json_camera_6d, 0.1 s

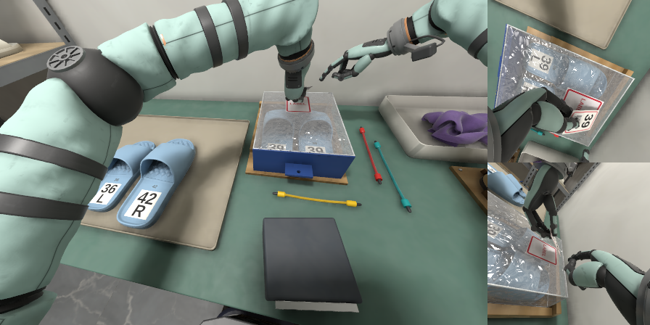R 264 -210 438, -7 56 82, -76 -56 32, 0, tips 27 65 79, 24 92 102, 4 33 54. L 150 -196 427, 54 -32 78, 2 -92 -39, 0, tips 13 -35 105, 17 -45 106, 4 -43 105. Base. Head 11 30. Camera 1190, -7 -65 -76
{"right": {"position": [0.264, -0.210, 0.438], "rotation": [-0.642, 0.607, -0.469, -0.764, -0.563, 0.316], "gripper": 0.000, "thumb": [0.027, 0.065, 0.079], "index": [0.024, 0.092, 0.102], "middle": [0.004, 0.033, 0.054]}, "left": {"position": [0.150, -0.196, 0.427], "rotation": [-0.843, -0.227, 0.488, 0.022, -0.920, -0.390], "gripper": 0.000, "thumb": [0.013, -0.035, 0.105], "index": [0.017, -0.045, 0.106], "middle": [0.004, -0.043, 0.105]}, "base": [0.000, 0.000, 0.000], "head": [0.198, 0.523]}

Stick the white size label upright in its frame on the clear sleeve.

{"right": {"position": [0.260, -0.209, 0.440], "rotation": [-0.642, 0.607, -0.469, -0.764, -0.563, 0.317], "gripper": 0.000, "thumb": [0.027, 0.065, 0.079], "index": [0.024, 0.092, 0.102], "middle": [0.004, 0.033, 0.054]}, "left": {"position": [0.150, -0.195, 0.429], "rotation": [-0.842, -0.244, 0.482, 0.038, -0.917, -0.398], "gripper": 0.000, "thumb": [0.012, -0.041, 0.103], "index": [0.017, -0.041, 0.104], "middle": [0.003, -0.040, 0.104]}, "base": [0.000, 0.000, 0.000], "head": [0.197, 0.523]}
